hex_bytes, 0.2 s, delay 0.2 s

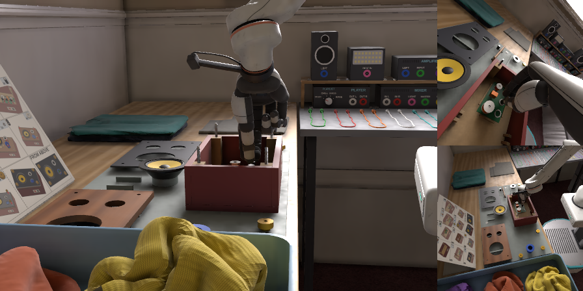R 62 270 1084, 1 100 1, 14 -1 99, 0, tips 22 57 177, 34 76 178, 9 74 178, -14 57 93, -30 56 84. Base. Camera 347, 0 23 97, 100 2 0

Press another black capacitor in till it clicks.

7FF804856800800800FFF7FF8117F48007F67F38007F37F48008007DA8097FF7D3800800800
